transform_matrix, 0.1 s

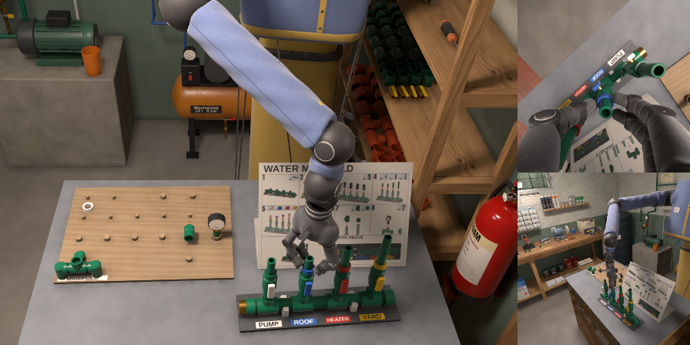R 887 60 1024, -1 1 -100, -57 -82 0, 28, tips 0 -25 176, 15 24 178, -15 25 178. Base. Camera 1747 -44 2092, -73 -3 -68, -8 100 5
matrix: 0.825 -0.566 -0.010 0.887 -0.565 -0.825 0.012 0.060 -0.015 -0.004 -1.000 1.024; gripper: 0.028; thumb: 0.000 -0.025 0.176; index: 0.015 0.024 0.178; middle: -0.015 0.025 0.178
base: 0.000 0.000 0.000

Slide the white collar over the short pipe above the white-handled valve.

matrix: 0.825 -0.565 -0.010 0.886 -0.565 -0.825 0.012 0.059 -0.015 -0.004 -1.000 1.051; gripper: 0.048; thumb: 0.000 -0.036 0.176; index: 0.015 0.035 0.178; middle: -0.015 0.035 0.178
